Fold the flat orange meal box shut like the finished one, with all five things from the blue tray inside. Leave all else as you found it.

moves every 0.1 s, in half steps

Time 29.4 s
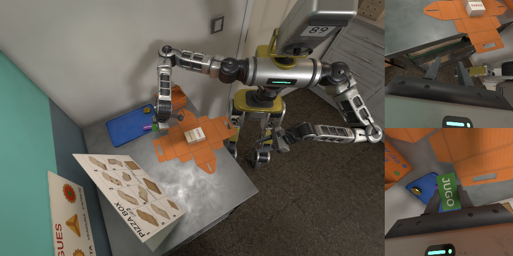C556 R455693384471593522528530409041e470628443 L577698355428569506508500600040e687672356

R562498495533432478500
R564500496532432476500
R567500498532432474500
R569500500531432472500
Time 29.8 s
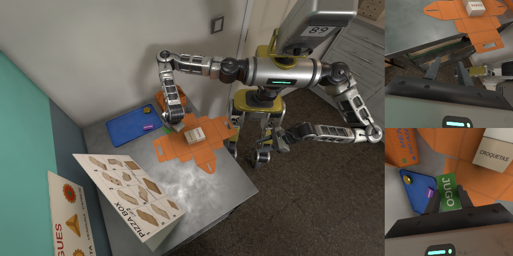C556 R469693383475592531574539445041e468630436 L577698355428569506508500600040e687672356

R573500499531434470500
R577500498531434468500
R579500498528434466500
R587504498526434467500
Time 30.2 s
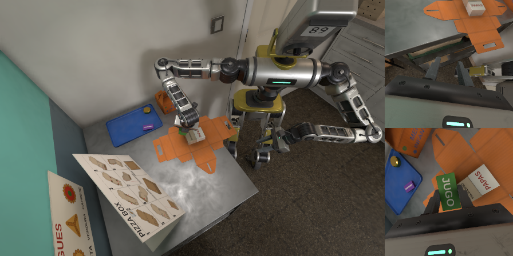C556 R487693382479589540597523499041e466633426 L577698355428569506508500600040e687672356

R591508497526438467500
R581520499523450471500
R567530498516466477500
R540522499508482486500
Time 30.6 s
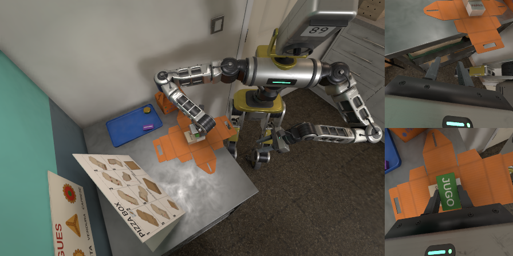C556 R503697382482587546594502534041e466639411 L577698355428569506508500600040e687672356

R518510499503492493500e501502486
Re501494494
hold
hold
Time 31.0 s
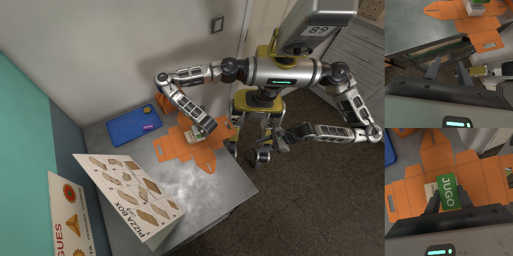C556 R505698382482587546593500536041e467639409 L577698355428569506508500600040e687672356

hold
R500516498
R499532496
R500526498
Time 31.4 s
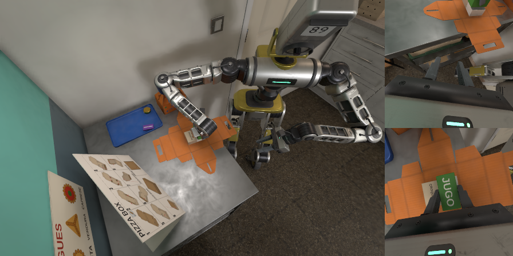C556 R505703381482587547593500536041e467640408 L577698355428569506508500600040e687672356

R498510498498500500512
R500502500
hold
hold
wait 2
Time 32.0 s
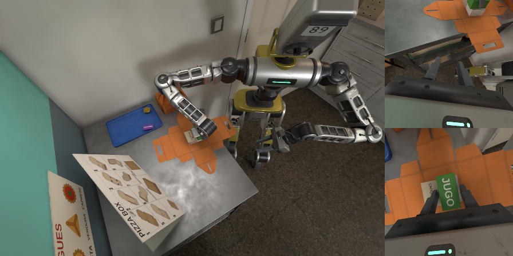C556 R505703381482587546593500536053e467640409 L577698355428569506508500600040e687672356

R500464500500502502500
R494430501499508504519
R467440506491530516500
R439468511484554525500
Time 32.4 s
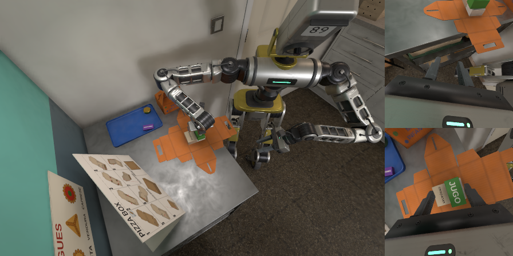C556 R500692382482588545598510520072e466637413 L577698355428569506508500600040e687672356

R429486511483566530500
R435494510483566530500
R443498509485566529500
R445498508485566529500
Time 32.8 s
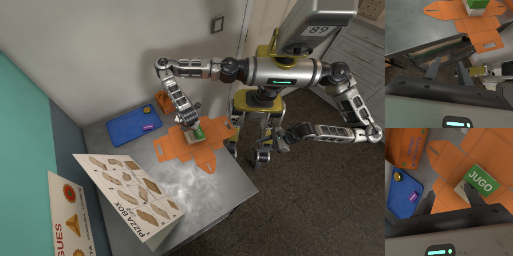C556 R485691384485590542589530467072e466633426 L577698355428569506508500600040e687672356

R449500509483566528500
R451500509483566528500
R450500507485568527500e504500532
R452500507486568525500e507500525
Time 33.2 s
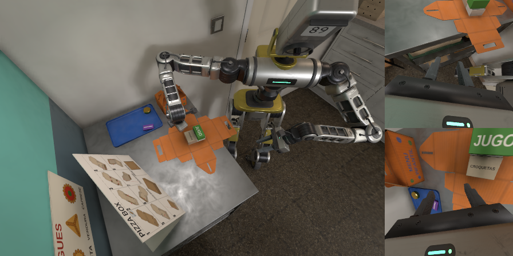C556 R474691386487592538553539425072e467631435 L577698355428569506508500600040e687672356

R454500506486568525500e505494528
R455502508486568525500
R454502506486568525500
R453502509488568523500
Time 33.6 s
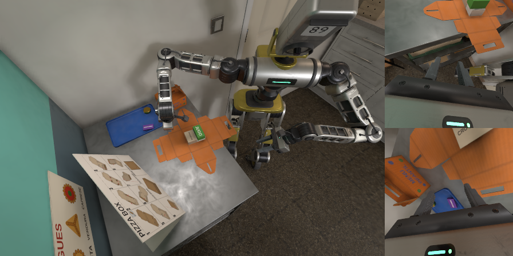C556 R464691388489593535500535406072e469629440 L577698355428569506508500600040e687672356

R453500509488568523500
R453500509488570523500
R450502507488570521500
R450504507489570520500e501508506
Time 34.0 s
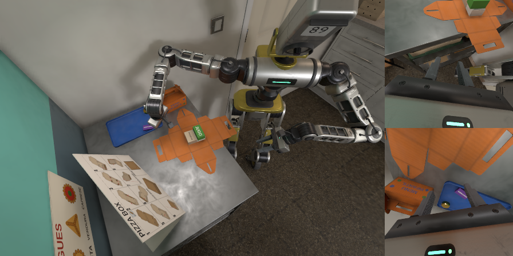C556 R453691390492595531446522419072e470628443 L577698355428569506508500600040e687672356

R447504510489570520500
R445506510489570520500
R439510513491570518500
R437514514491568516500
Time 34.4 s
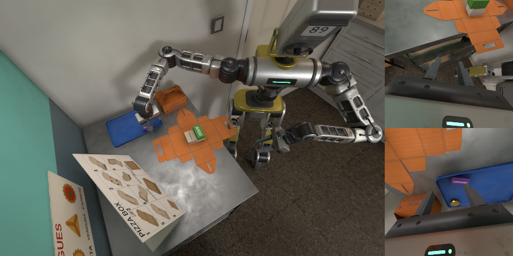C556 R440693393495596528409507458072e470629443 L577698355428569506508500600040e687672356

R442524515492556514500
R450530517496540511500
R468522512497522507500
R487510504498510502500
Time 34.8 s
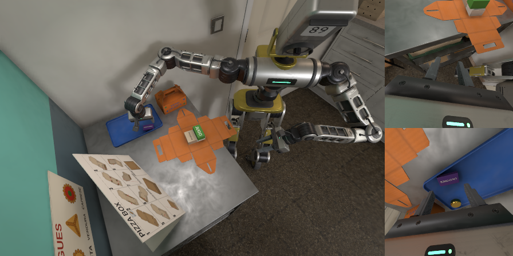C556 R431698396496597526401500484072e469629442 L577698355428569506508500600040e687672356

hold
R500502500
hold
R500500500
R500502500
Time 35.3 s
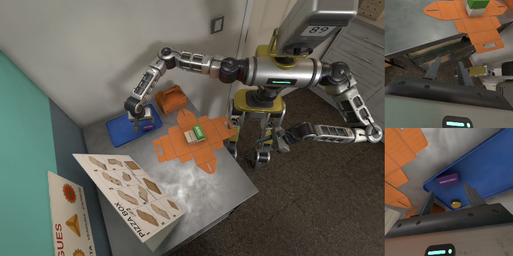C556 R431699396496596526401500485072e469629442 L577698355428569506508500600040e687672356

R500518502500498500500
R501538504
R499548508500498500500
R500548510
